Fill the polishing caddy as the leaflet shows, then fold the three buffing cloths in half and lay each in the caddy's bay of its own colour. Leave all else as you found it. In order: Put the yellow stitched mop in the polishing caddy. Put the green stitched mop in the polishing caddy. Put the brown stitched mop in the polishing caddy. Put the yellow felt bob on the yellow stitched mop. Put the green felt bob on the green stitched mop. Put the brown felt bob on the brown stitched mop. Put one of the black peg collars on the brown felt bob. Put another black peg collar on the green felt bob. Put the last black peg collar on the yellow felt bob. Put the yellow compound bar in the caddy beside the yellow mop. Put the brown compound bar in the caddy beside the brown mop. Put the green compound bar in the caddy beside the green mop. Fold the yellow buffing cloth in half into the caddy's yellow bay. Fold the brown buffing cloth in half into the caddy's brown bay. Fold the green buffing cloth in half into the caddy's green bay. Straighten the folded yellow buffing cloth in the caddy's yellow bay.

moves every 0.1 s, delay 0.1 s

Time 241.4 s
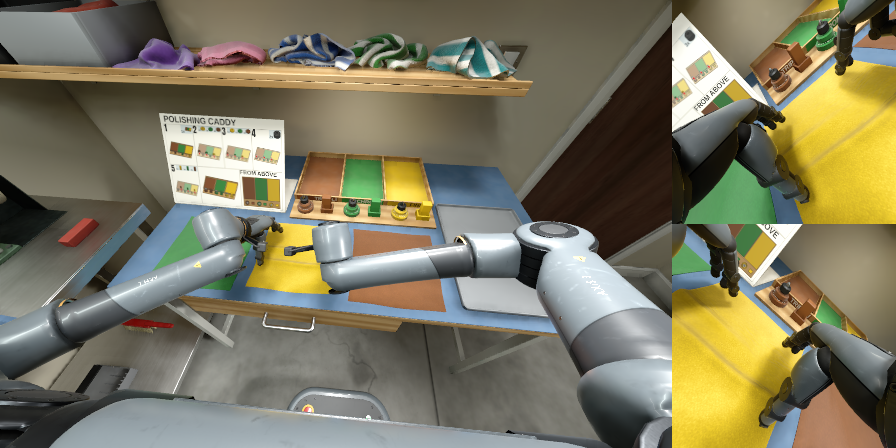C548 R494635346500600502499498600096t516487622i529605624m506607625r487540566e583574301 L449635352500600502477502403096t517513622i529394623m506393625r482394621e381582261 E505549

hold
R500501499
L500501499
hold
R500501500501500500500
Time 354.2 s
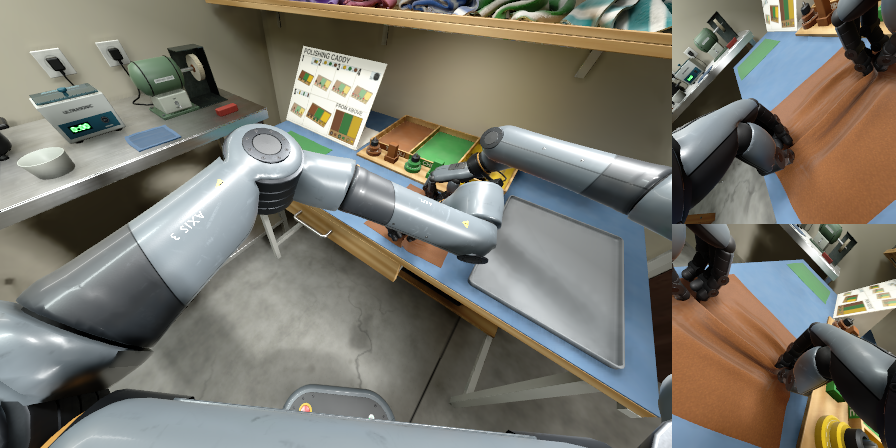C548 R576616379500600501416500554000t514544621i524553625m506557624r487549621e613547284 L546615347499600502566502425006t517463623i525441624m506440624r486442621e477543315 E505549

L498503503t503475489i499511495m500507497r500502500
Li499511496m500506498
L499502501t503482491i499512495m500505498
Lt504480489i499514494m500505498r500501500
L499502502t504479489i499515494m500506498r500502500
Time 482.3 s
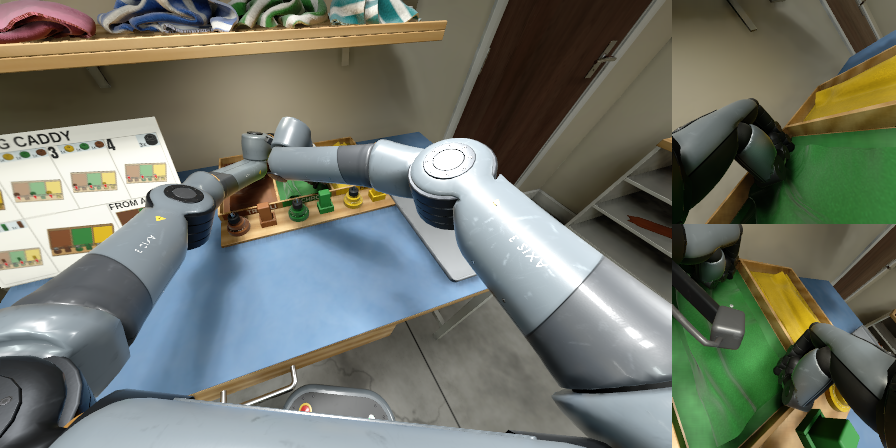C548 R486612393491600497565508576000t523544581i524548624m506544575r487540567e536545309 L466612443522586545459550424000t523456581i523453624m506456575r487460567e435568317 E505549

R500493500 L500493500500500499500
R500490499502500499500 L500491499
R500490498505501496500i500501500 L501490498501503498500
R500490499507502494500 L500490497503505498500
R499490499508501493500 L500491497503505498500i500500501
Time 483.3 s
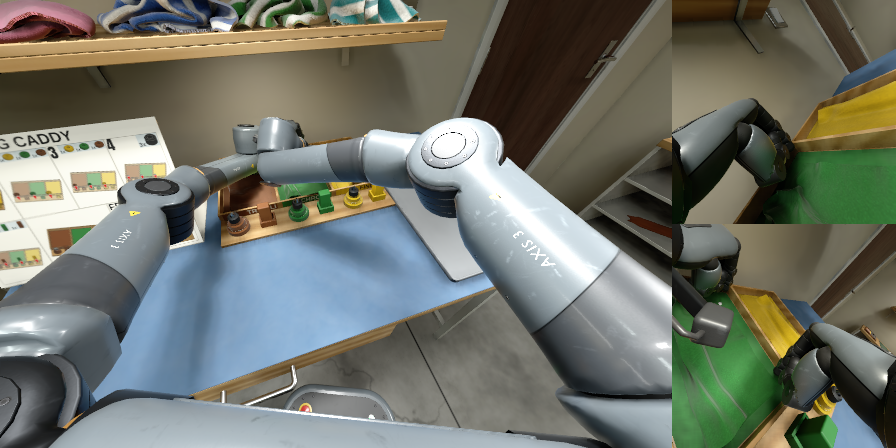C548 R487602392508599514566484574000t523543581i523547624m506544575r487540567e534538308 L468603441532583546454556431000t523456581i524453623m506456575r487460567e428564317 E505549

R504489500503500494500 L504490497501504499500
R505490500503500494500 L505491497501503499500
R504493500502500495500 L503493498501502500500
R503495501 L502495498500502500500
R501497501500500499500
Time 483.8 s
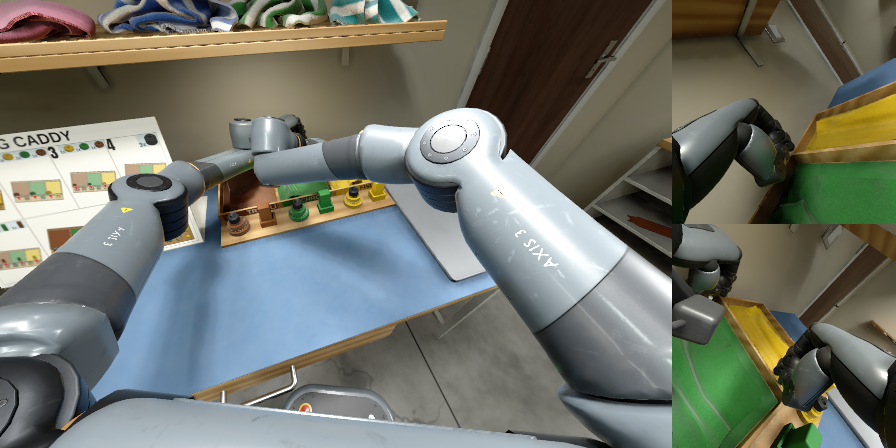C548 R489597393518597519564474573000t523543581i523547624m506544575r487540567e533536308 L470598439535582545451557434000t523456581i524453623m506456575r487460567e427562317 E505549

hold
R500500499
hold
hold
R503497498501500499500 L501497498
R506493496502501499500 L501494495500500499500
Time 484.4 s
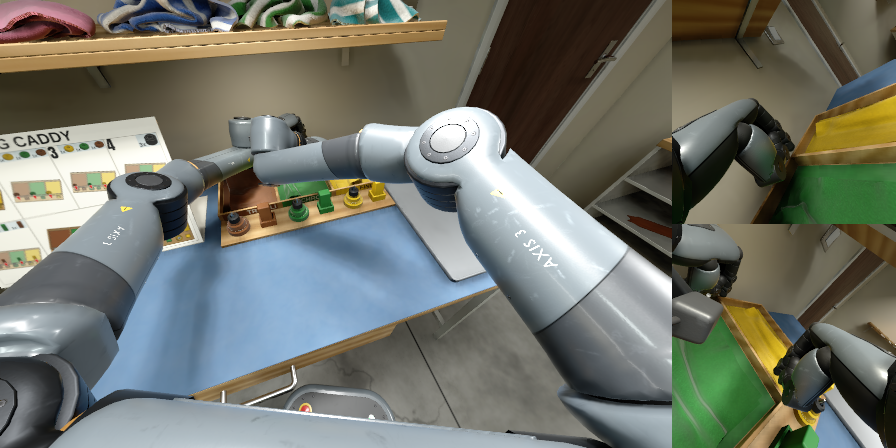C549 R489596393519596519564474573000t523543581i523547624m506544575r487540567e534536308 L470598439536582544450557435000t523456581i524453623m506456575r487460567e426561317 E505549

R509488494503502498500e509485499 L500489491501500498500
R512484492503502498500 L501486486501501498500
R515483489504502497500 L501483483501501498500
R518484488504502497500 L502484481500501497500
R519487488503502497500 L503487479499502497500
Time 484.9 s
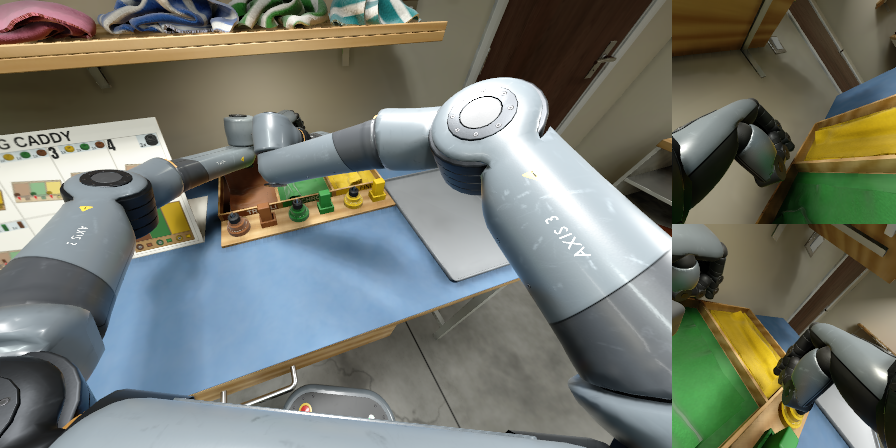C548 R496589389523594524564466569000t523543581i523547624m506544575r487540567e542527308 L470592433539580545452560436000t523456581i524453623m506456575r487460567e413557312 E505549

R519490488501502497500 L503489478499502498500
R519492487501502497500 L503490476499502497500
R519494486501501497500e516486497 L503491474499503497500
R520495486500501497500e515486496 L503492473499503497500
R520495487500501497500 L504492472499502498500
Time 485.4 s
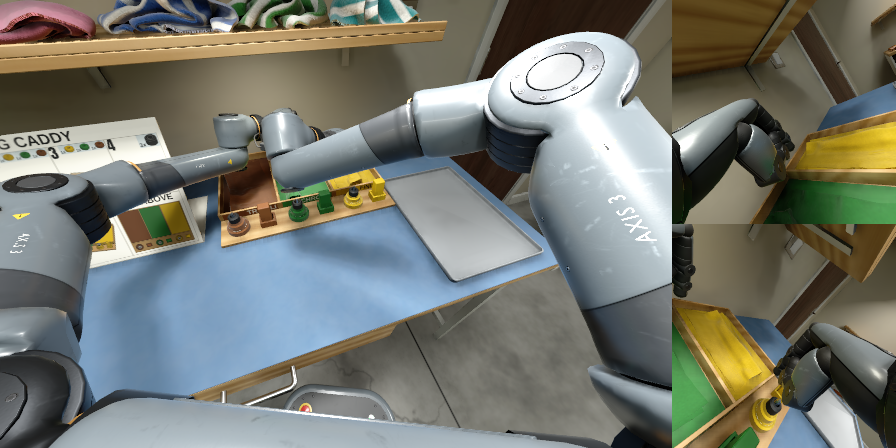C549 R506584382529592527564461566000t523543581i523547624m506544575r487540567e551519306 L472586420545579542453561436000t523456581i524453623m506456575r487460567e401554304 E505549

R519496487500501497500 L504494472499502499500
R518496488500501498500 L503494472499501499500
R518497488499501498500 L502496472
R518497489 L502496472500501501500
R517498489500500499500 L502497473500501503500
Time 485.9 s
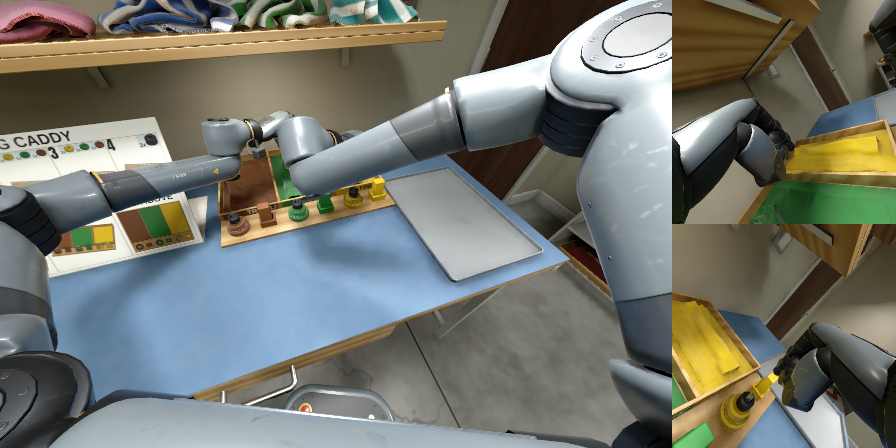C548 R517582375533591526564458565000t523543581i523547624m506544575r487540567e560515304 L474583404547579541453561436000t523456581i524453623m506456575r487460567e391552295 E505549

R517498489500500499500 L502497472499500503500
R517499490500500498500e513492494 L501497472499500503500
R516498490e512492494 L500498472499501503500
R515498491e513493494 L499498472499501503500
R515499491499500499500 L499498473499501502500
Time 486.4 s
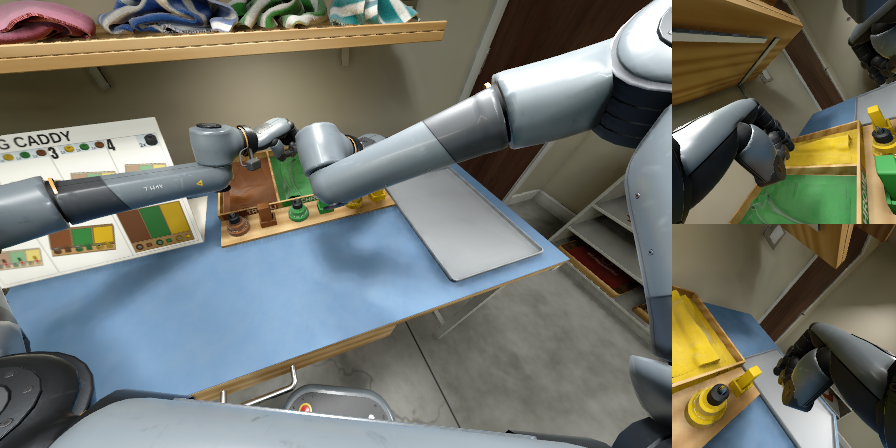C548 R525581370535590526562457565000t523543581i523547624m506544575r487540567e566512302 L474582391543581540450558436000t523456581i524453623m506456575r487460567e385547288 E505549

R515499491 L498498473498501502500
R514499492 L498498473
R514499492 L497497473498501501500
R514500492499501499500 L496499473497501501500
R513499493 L495498473497501501500
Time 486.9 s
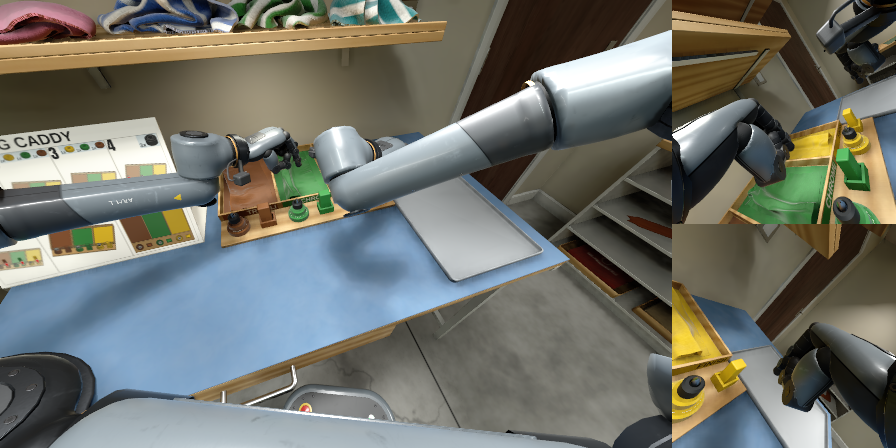C548 R533581365535590526562457566000t523543581i523547624m506544575r487540567e574510299 L473581376541583537447555435000t523456581i524453623m506456575r487460567e380541278 E505549

R512499493499500499500 L495498473498501501500
R511499494499500499500 L495499475498501501500
R510500495 L495500478497501500500
R507500496 L496500484498501500500
R505500497 L497500489499501500500
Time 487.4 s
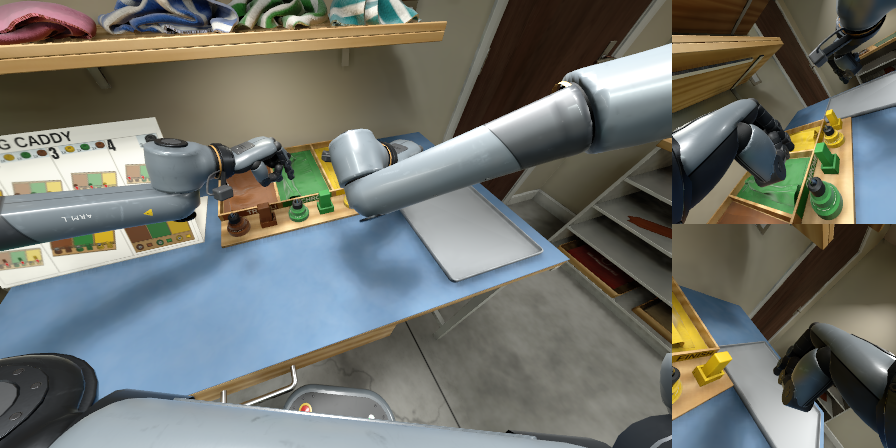C548 R539581361537590524562457566000t523543581i523547624m506544575r487540567e579509296 L470580362540585533446551434000t523456581i524453623m506456575r487460567e377535267 E505549

L499500494499501500500
hold
L500500500
hold
B500500501
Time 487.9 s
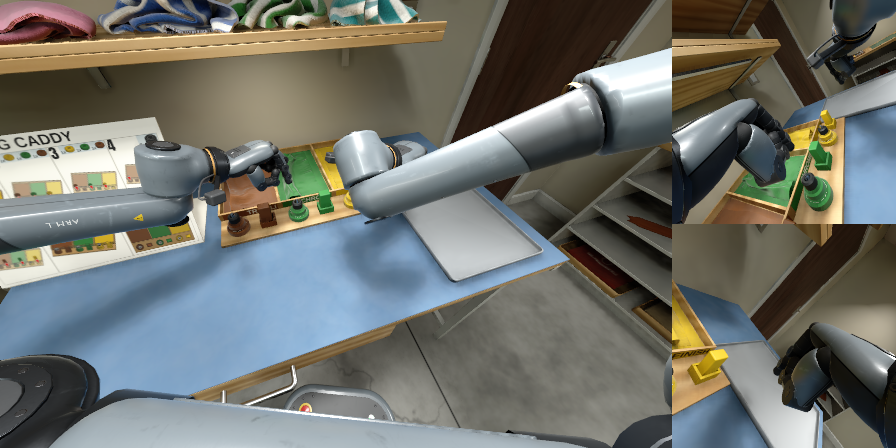C549 R541581360537590524562457566000t523543581i523547624m506544575r487540567e581509295 L469580359540586531445550434000t523456581i524453623m506456575r487460567e377534264 E505549

R500500500 B500500509
B500500524
R499500500 L499500500 B500500542
L497500500 B500500556
R497499500 B500500565
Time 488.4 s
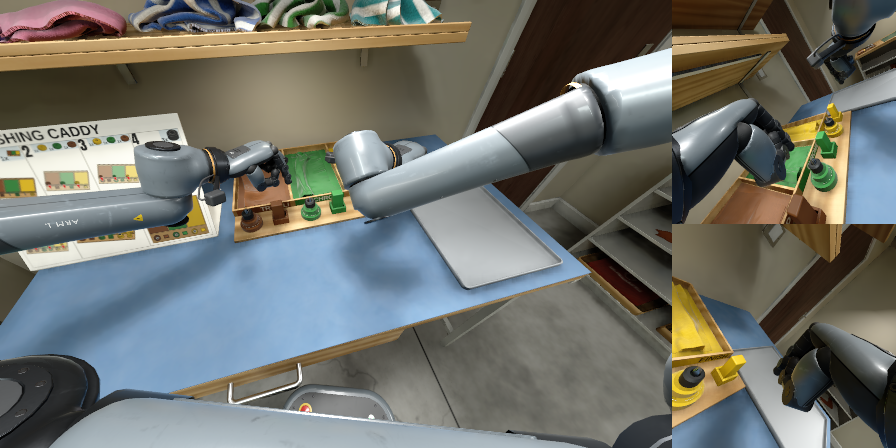C549 R540581361537590524562457566000t523543581i523547624m506544575r487540567e582509293 L469580359540586531445550434000t523456581i524453623m506456575r487460567e377534267 E505549

Re496497500 B500500568
L500499499 B500500567
B500500561
B500500550
L501500500 B500500535
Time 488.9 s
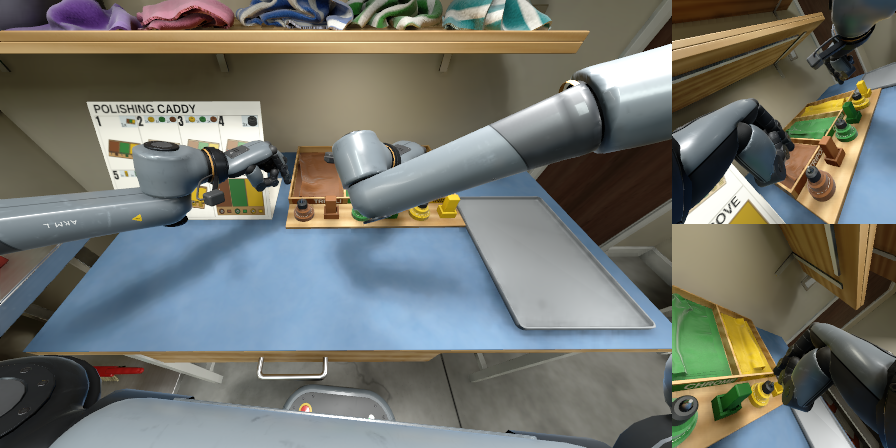C548 R540581361537590524562457566000t523543581i523547624m506544575r487540567e580508295 L469580359541586532445550434000t523456581i524453623m506456575r487460567e377534264 E505549

B500500518
R502501500 L502500500
R503501499 L503500500
hold
hold
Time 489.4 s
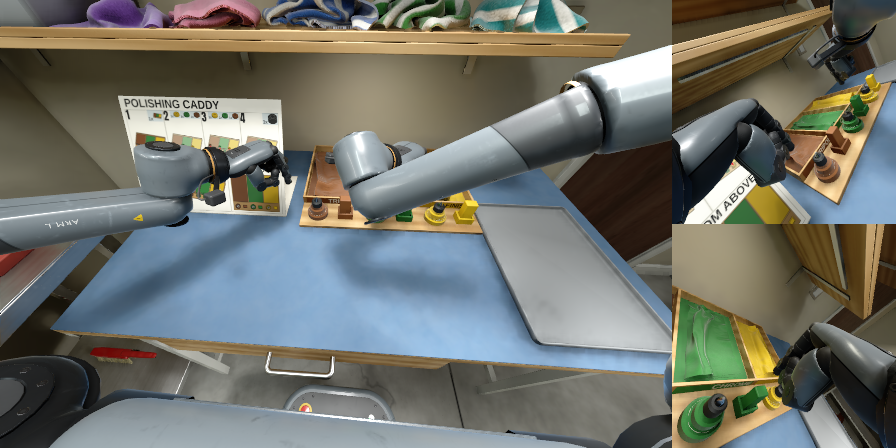C549 R541581360537590524562457566000t523543581i523547624m506544575r487540567e580508295 L469580359540586532445550434000t523456581i524453623m506456575r487460567e377534264 E505549

hold
hold
R503500503
R507500506501500501500
R511501510501499502500
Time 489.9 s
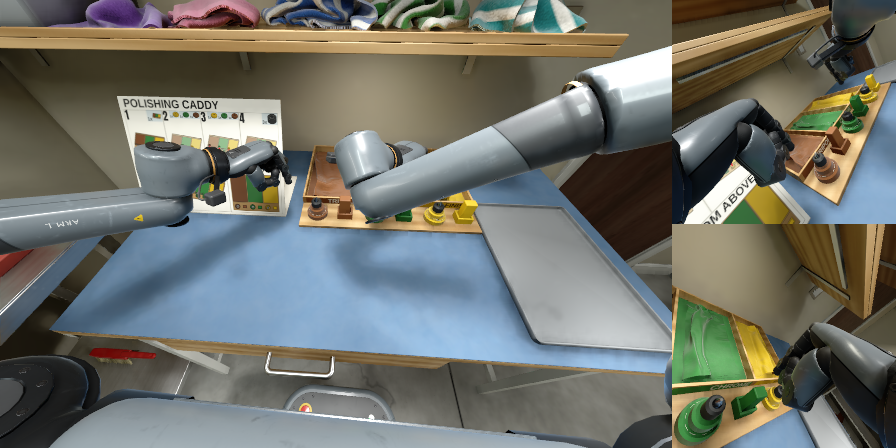C548 R542581362536590524562457566000t523543581i523547624m506544575r487540567e581508295 L469580359540586532445550434000t523456581i524453623m506456575r487460567e377534264 E505549

R514501514501498502500
R518501517501499502500
R519502519502499502500
R519502520502498502500
R519503520502498502500e510503496
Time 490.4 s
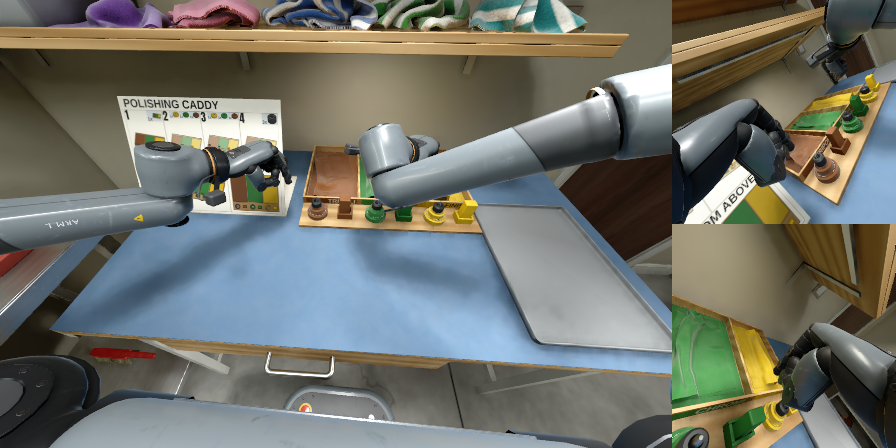C548 R551582371532591527562458566000t523543581i523547624m506544575r487540567e588511293 L469580359540586532445550434000t523456581i524453623m506456575r487460567e377534264 E505549

R519503519502499502500e508503497
R519503519501499502500e508504497
R519504519501498502500
R518504520
R519504520501498501500
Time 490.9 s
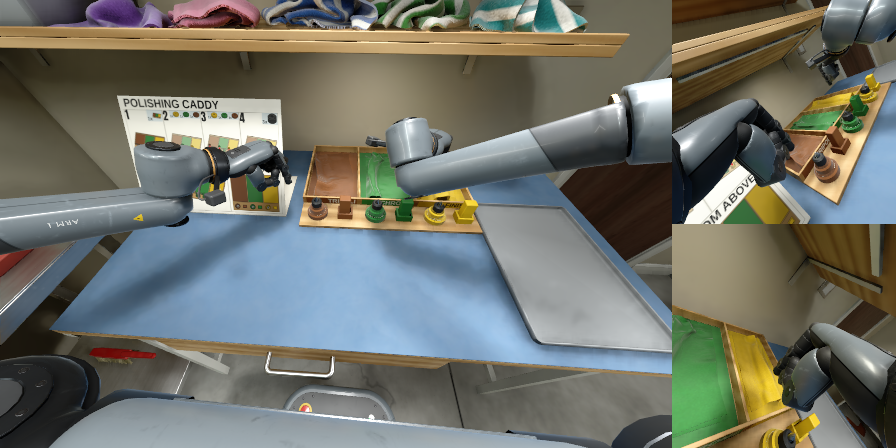C548 R561584382529591530561459567000t523543581i523547624m506544575r487540567e591514292 L469580359540586532445550434000t523456581i524453623m506456575r487460567e377534264 E505549

R519504519502498501500
R519505519502498501500
R518505519501498500500e502504501
R518506519501497500500
R518506519501497500500
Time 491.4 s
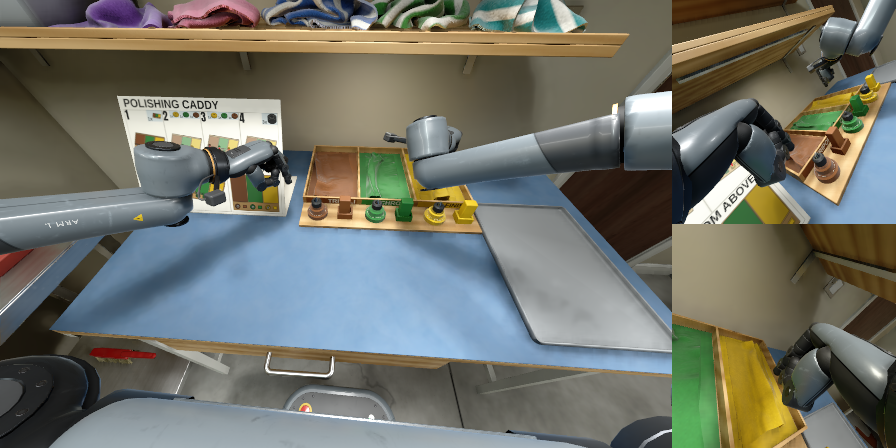C548 R572587393527591533559458569000t523543581i523547624m506544575r487540567e594517292 L469580359540586532445550434000t523456581i524453623m506456575r487460567e377534264 E505549

R519507519501497499500
R518508520501496499500
R517508520501496499500
R516508519500496500500
R515508519500496500500e504516504
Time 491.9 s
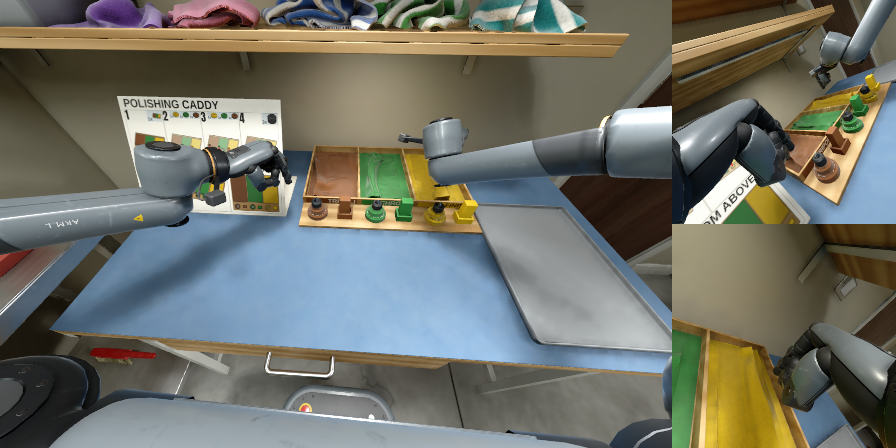C548 R580591402526590535554456572000t523543581i523547624m506544575r487540567e595522294 L469580359540586532445550434000t523456581i524453623m506456575r487460567e377534264 E505549

R514508520501496500500
R514510521501496500500
R513510521501496500500
R512511521500496500500
R512512521500496500500
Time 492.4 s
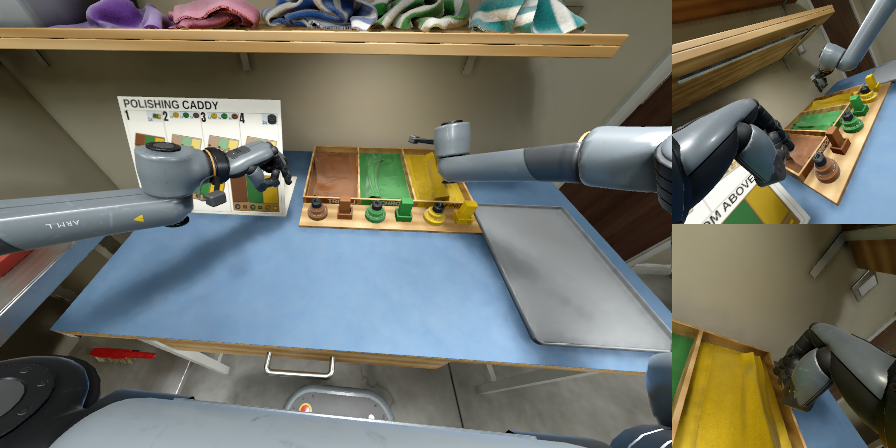C548 R589597415524590536548457576000t523543581i523547624m506544575r487540567e594532298 L469580359540586532445550434000t523456581i524453623m506456575r487460567e377534264 E505549

R511512521500496500500
R510513522500495501500
R509512520501496501500
R508511518501496500500e487516509
R505508514500497500500
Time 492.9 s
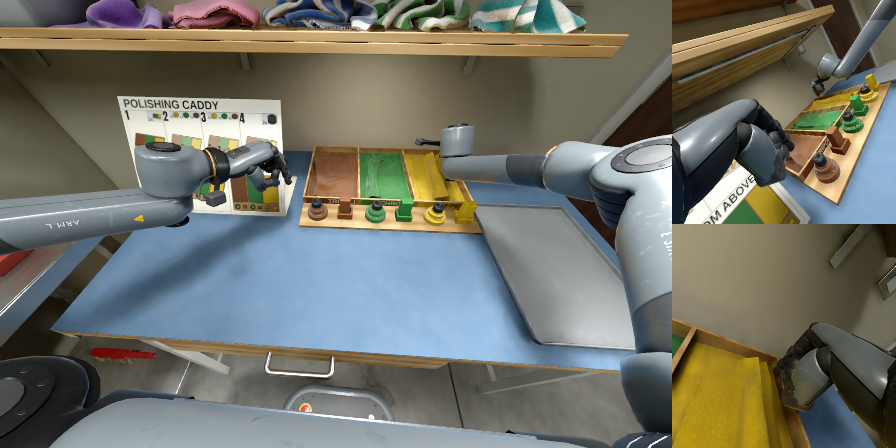C549 R594603425520590538543457580000t523543581i523547624m506544575r487540567e590540302 L469580359540586532445550434000t523456581i524453623m506456575r487460567e377534264 E505549

R503505509500498500500
hold
R501501501
hold
hold
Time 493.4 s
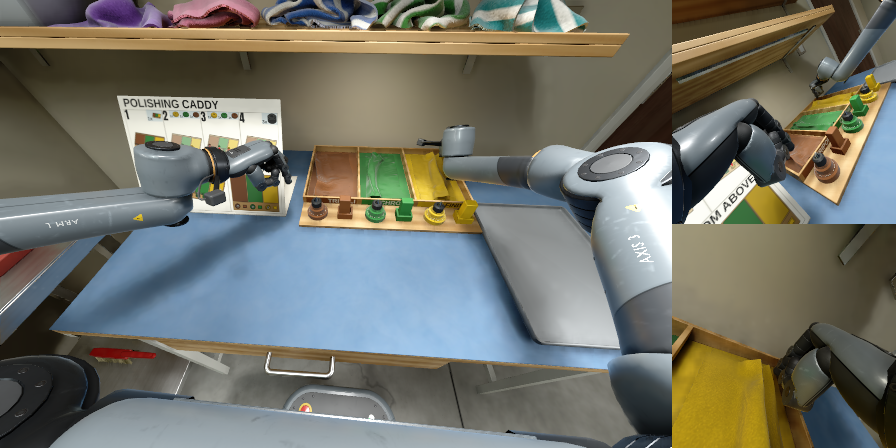C548 R595605429519590538541457581000t523543581i523547624m506544575r487540567e586544305 L469580359540586532445550434000t523456581i524453623m506456575r487460567e377534264 E505549

R500500499500499500500
R501501499499498501500
R501502499498497501500
R501503499497496501500
R501504498497496501500
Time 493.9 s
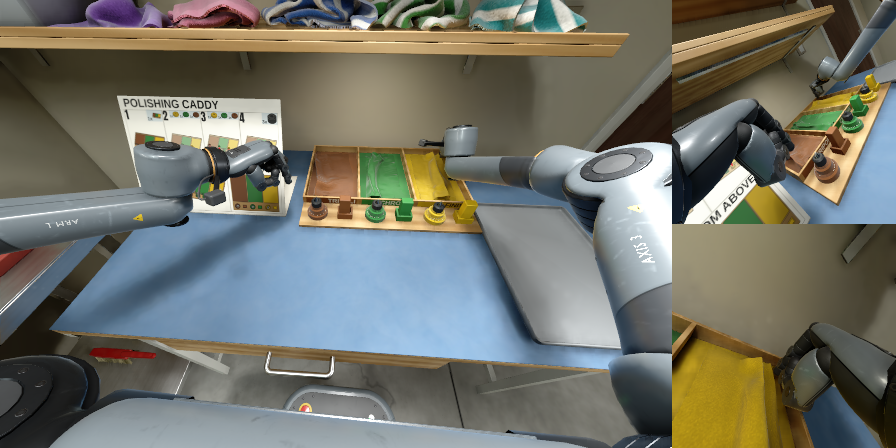C548 R595606428517592536538460584000t523543581i523547624m506544575r487540567e587544304 L469580359540586532445550434000t523456581i524453623m506456575r487460567e377534264 E505549

R501504498498497501500
R500504499498497501500
R500505499
R500505500
R499505500
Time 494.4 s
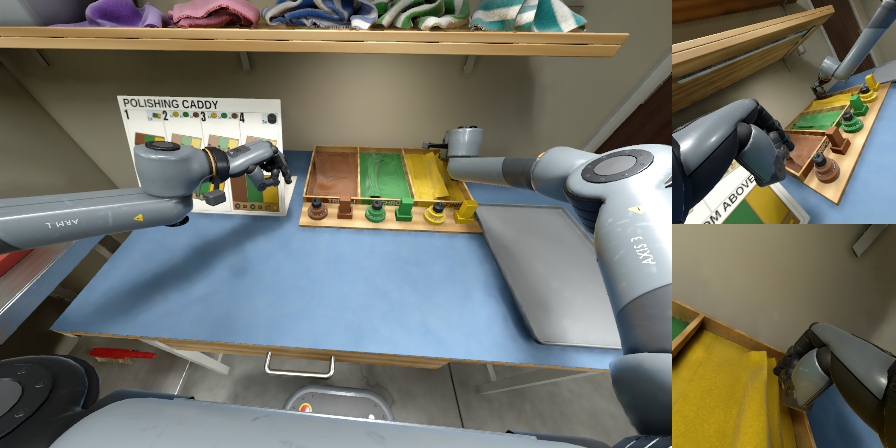C548 R595609428514593534535463586000t523543581i523547624m506544575r487540567e587545304 L469580359540586532445550434000t523456581i524453623m506456575r487460567e377534264 E505549

R498505500
R498506500
R498505500
R498504500
R499503500
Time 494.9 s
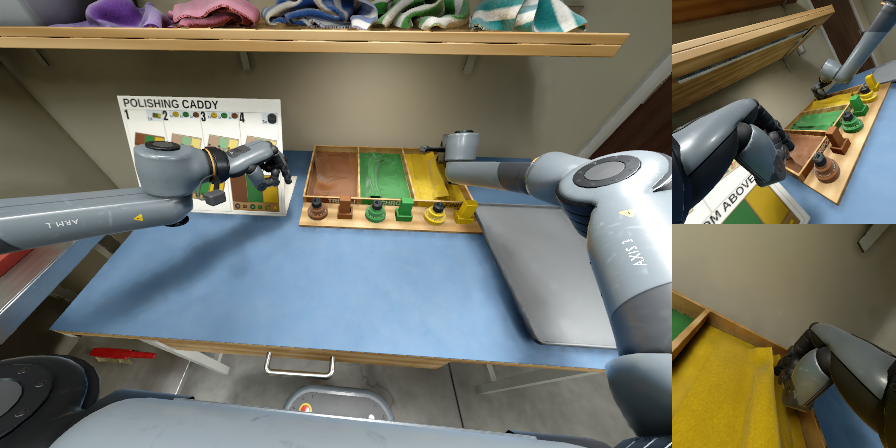C549 R594612428514593534535463586000t523543581i523547624m506544575r487540567e586547304 L469580359540586532445550434000t523456581i524453623m506456575r487460567e377534264 E505549

R499502500
hold
hold
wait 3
R501499499
hold
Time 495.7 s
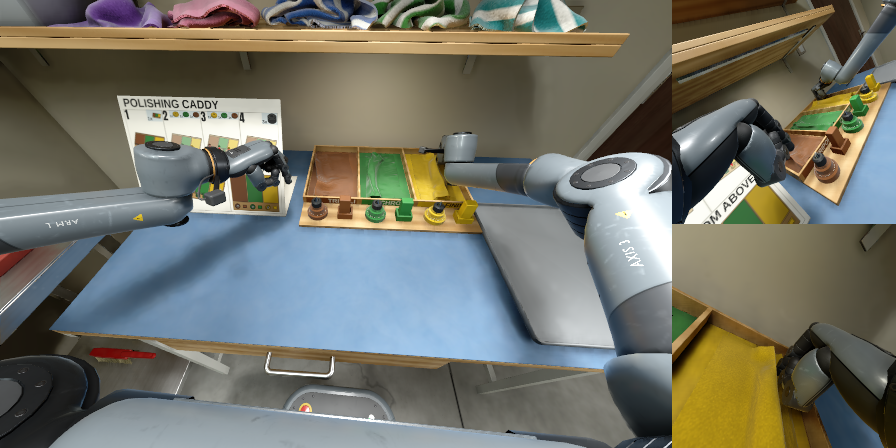C549 R594612427514593534535463586000t523543581i523547624m506544575r487540567e586547304 L469580359540586532445550434000t523456581i524453623m506456575r487460567e377534264 E505549

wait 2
R500501500
hold
R500501500
R500501500
hold
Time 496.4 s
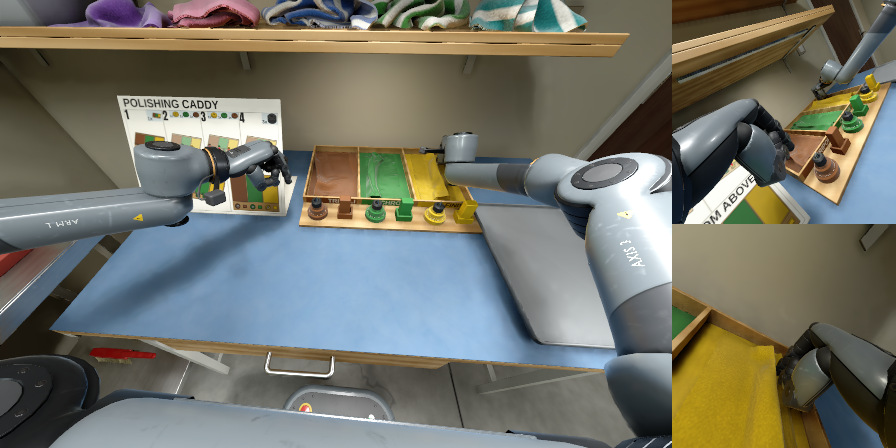C548 R594612428514593534535463586000t523543581i523547624m506544575r487540567e586547304 L469580359540586532445550434000t523456581i524453623m506456575r487460567e377534264 E505549

hold
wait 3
R500501500
hold
R500501500
hold
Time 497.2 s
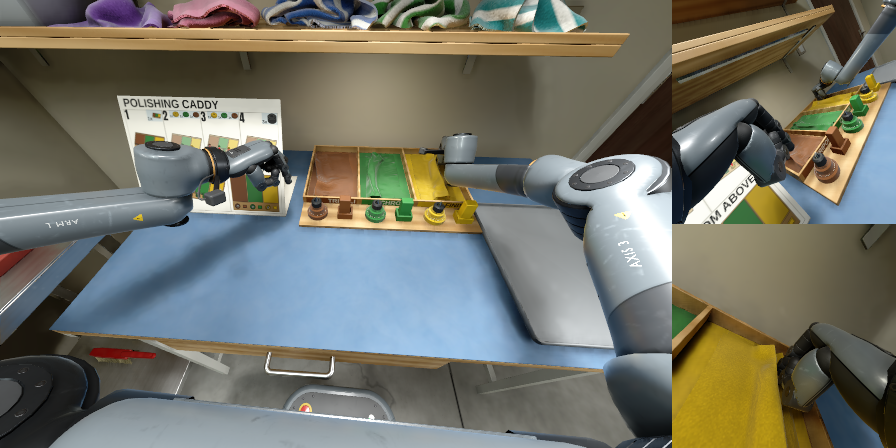C548 R594613428514593534535463586000t523543581i523547624m506544575r487540567e586548304 L469580359540586532445550434000t523456581i524453623m506456575r487460567e377534264 E505549

R500501500
hold
R500501500
R500500500
hold
hold
Ri500502501
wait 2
R501500499i500500499
hold
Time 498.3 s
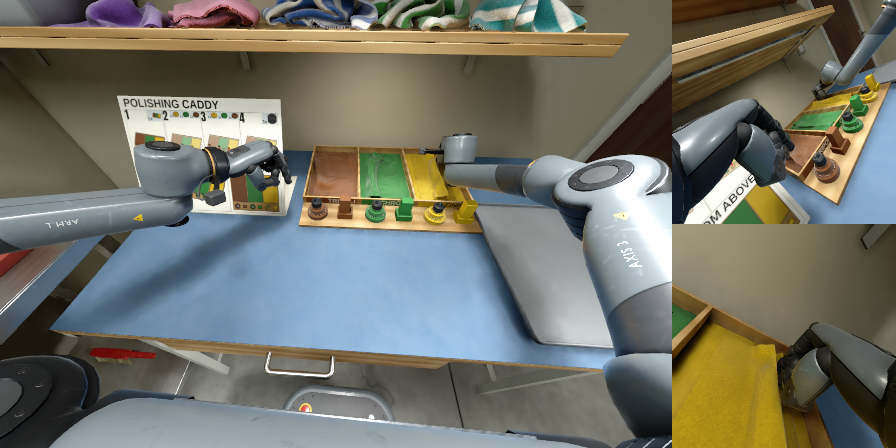C548 R594613428514593534535463586000t523544581i524548624m506544575r487540567e587548304 L469580359540586532445550434000t523456581i524453623m506456575r487460567e377534264 E505549

R503501500
R503501500i500501500
R504500500
R505500500
R506501500
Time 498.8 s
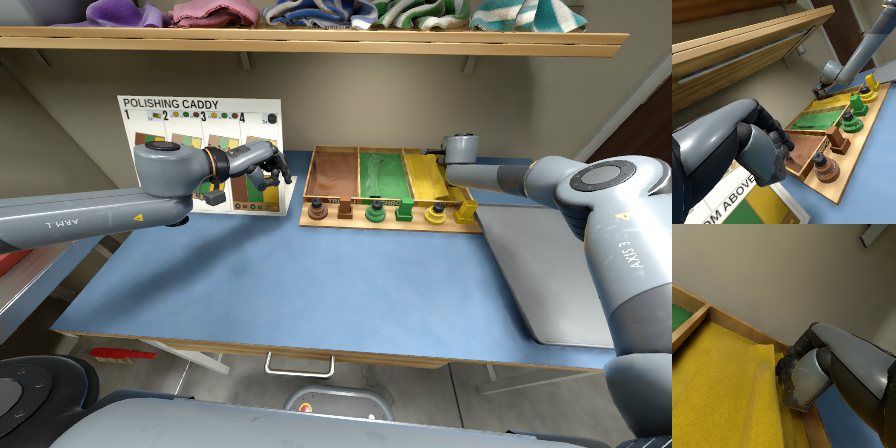C548 R596613427514593534535463586000t523543581i523547624m506544575r487540567e587548304 L469580359540586532445550434000t523456581i524453623m506456575r487460567e377534264 E505549

R505500500i500502501
R505500499
R505501500
R504501500i500500499
R504500500
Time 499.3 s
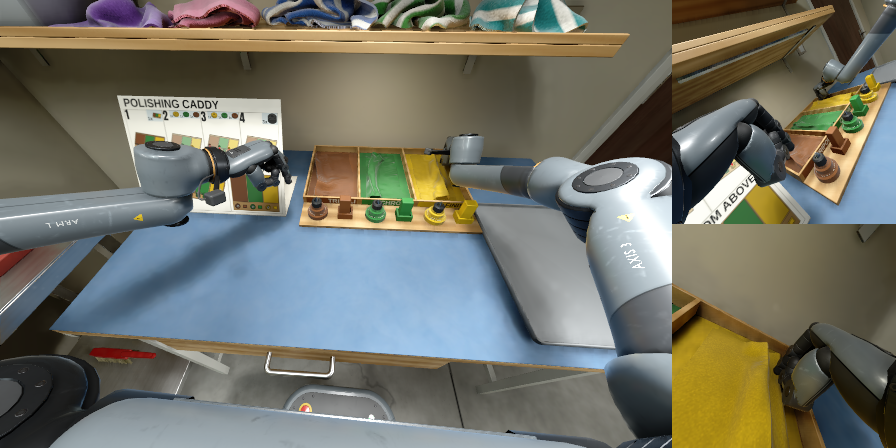C548 R598613427514593534535463586000t523544581i524548624m506544575r487540567e588549304 L469580359540586532445550434000t523456581i524453623m506456575r487460567e377534264 E505549

R505500500
R504500500i500501500
R503500500
R502500500
hold
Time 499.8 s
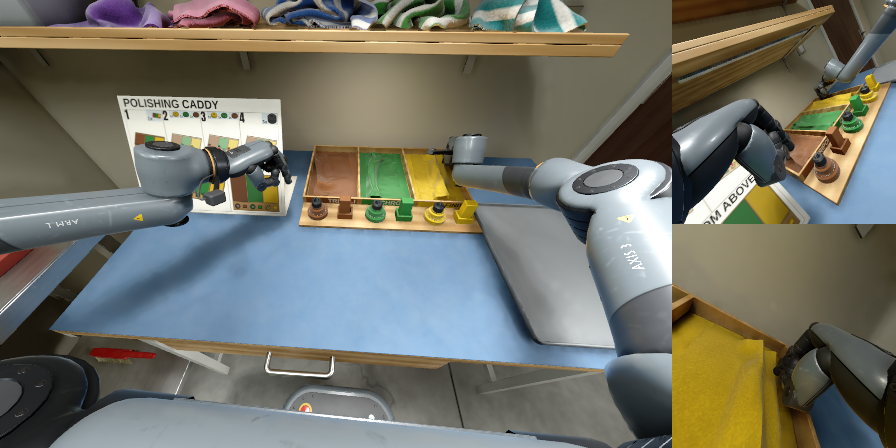C548 R600613427514593534535463586000t523543581i523547624m506544575r487540567e588549304 L469580359540586532445550434000t523456581i524453623m506456575r487460567e377534264 E505549

hold
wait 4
R499496500
R499491500
R498483498501500500500
R496478494503501499500
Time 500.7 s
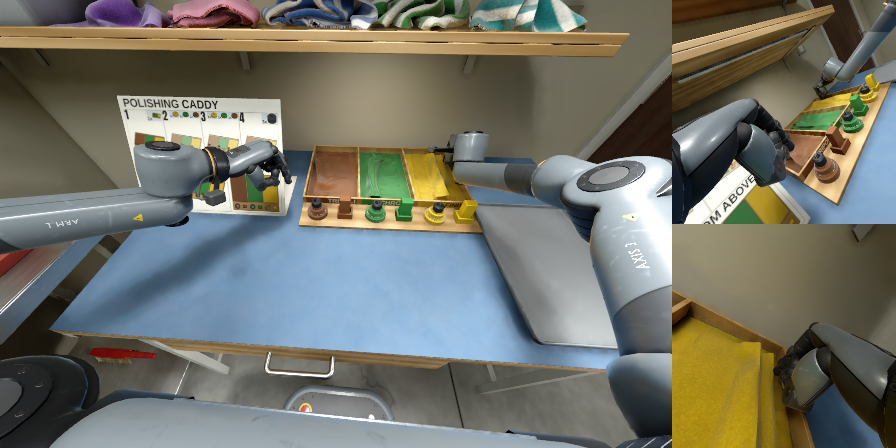C549 R600609427514593535535462586000t523543581i523547624m506544575r487540567e589546303 L469580359540586531445550434000t523456581i524453623m506456575r487460567e377534264 E505549

R495477489503501499500
R494478485502501499500e515476488
R495480479502501499500
R495482474502501499500
R496484470
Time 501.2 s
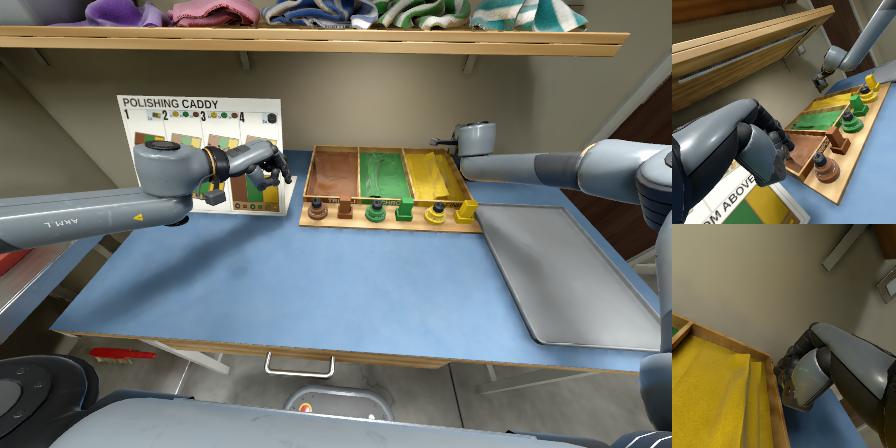C549 R597598418517590539536457583000t523543581i523547624m506544575r487540567e599535295 L469580359541586531445550434000t523456581i524453623m506456575r487460567e377533264 E505549

R497485469501501500500
R498487470500501500500e517483478
R499488471499501500500e514483479
R500489471497501501500e513485479
R500491471496501501500e512486478
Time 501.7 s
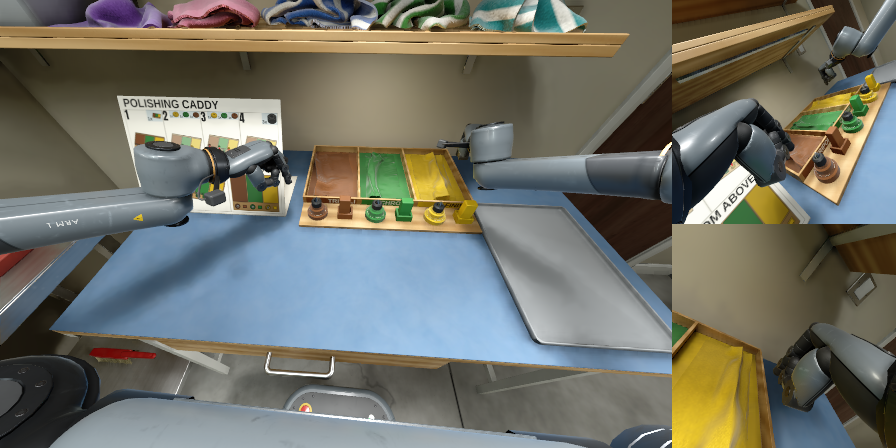C549 R596591401517590539537457582000t523543581i523547624m506544575r487540567e609526283 L469580359540586531445550434000t523456581i524453623m506456575r487460567e377534264 E505549

R501491470496501502500
R501491471495501502500
R501491471494501502500
R501492471494501502500
R500492470494501503500
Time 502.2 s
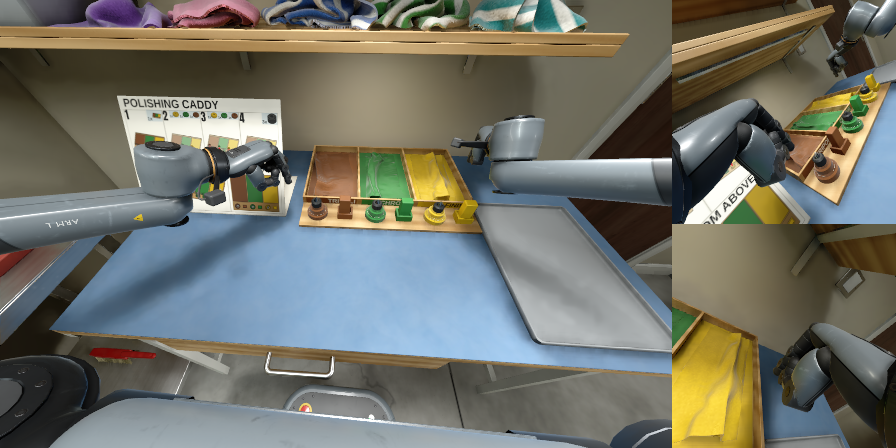C548 R596586385515594531540466585000t523543581i523547624m506544575r487540567e615521270 L469580359540586531445550434000t523456581i524453623m506456575r487460567e377534264 E505549

R501491470494502503500
R502491471494502502500
R502492472494502502500e506495478
R504492472494502503500e506496477
R506491472494503503500
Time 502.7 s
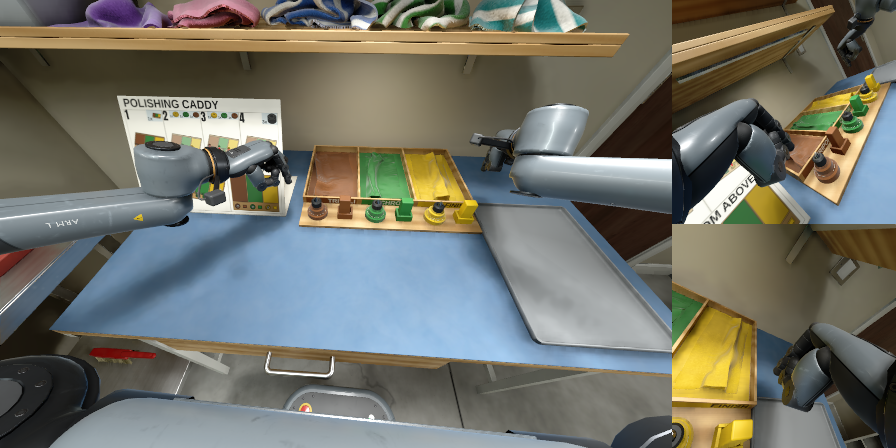C549 R597581369511597521545477586000t523543581i523547624m506544575r487540567e619519257 L469580359541586531445550434000t523456581i524453623m506456575r487460567e377534264 E505549

R508492472494504503500
R509492472494504503500
R509493474494503503500
R508494477495503502500
R506496483496503502500
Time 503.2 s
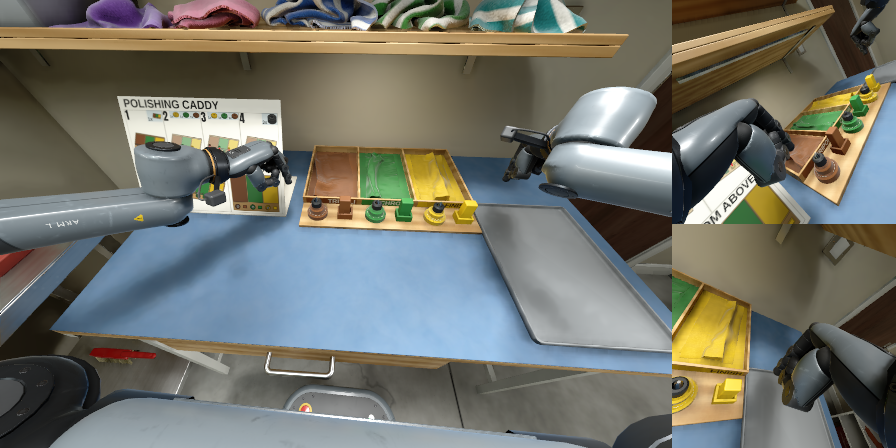C548 R601578354506599511551488585000t523543581i523547624m506544575r487540567e623522244 L469580359540586532445550434000t523456581i524453623m506456575r487460567e377534265 E505549

R504497489497502501500
R502498495
hold
R500500500
hold
B499500500
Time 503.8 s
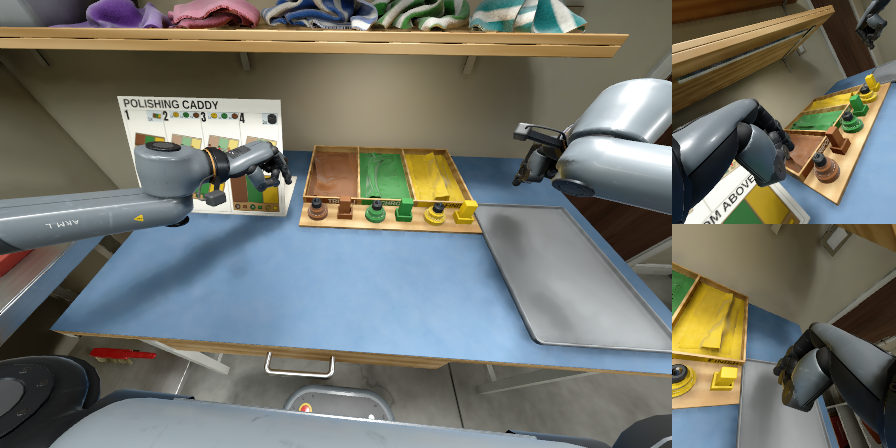C548 R602577351505600508553490584000t523543581i523547624m506544575r487540567e623523242 L469580359540586532445550434000t523456581i524453623m506456575r487460567e377534264 E505549

B490500500
B475500500
B461500500
B455500500
B458500500
